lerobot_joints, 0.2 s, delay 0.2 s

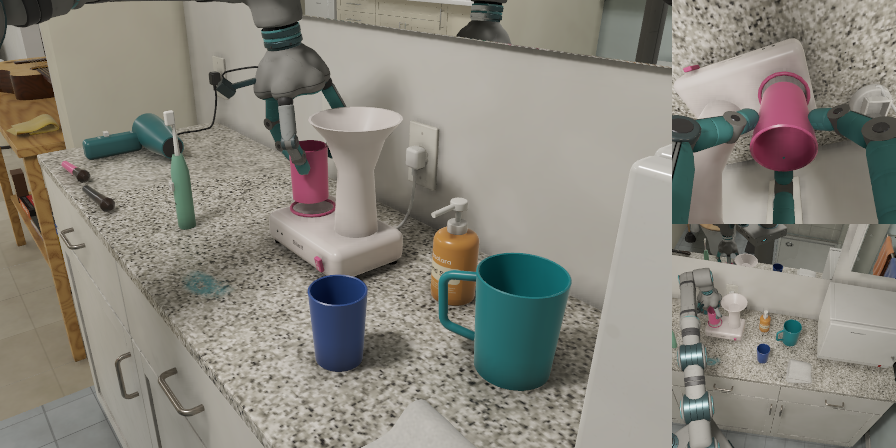R joints -64 51 0 43 -6 78 -24, 448 647 158, 15 8 -99, 3 100 8, 57, tips 0 -39 178, 33 19 179, -33 19 178. Camera 661 -281 475, -16 89 -42, 99 17 -2
{"j1.pos": -63.7, "j2.pos": 51.4, "j3.pos": -0.1, "j4.pos": 42.8, "j5.pos": -5.9, "j6.pos": 78.0, "j7.pos": -23.6, "grip.pos": 31, "thumb_x.pos": 0.0, "thumb_y.pos": -39.2, "thumb_z.pos": 178.2, "index_x.pos": 33.4, "index_y.pos": 19.1, "index_z.pos": 178.5, "middle_x.pos": -32.8, "middle_y.pos": 18.6, "middle_z.pos": 178.2}

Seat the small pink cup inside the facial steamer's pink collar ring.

{"j1.pos": -63.6, "j2.pos": 52.2, "j3.pos": 0.1, "j4.pos": 42.5, "j5.pos": -6.0, "j6.pos": 77.2, "j7.pos": -23.6, "grip.pos": 23, "thumb_x.pos": 0.0, "thumb_y.pos": -27.7, "thumb_z.pos": 174.1, "index_x.pos": 19.1, "index_y.pos": 11.1, "index_z.pos": 172.3, "middle_x.pos": -19.1, "middle_y.pos": 11.3, "middle_z.pos": 172.5}
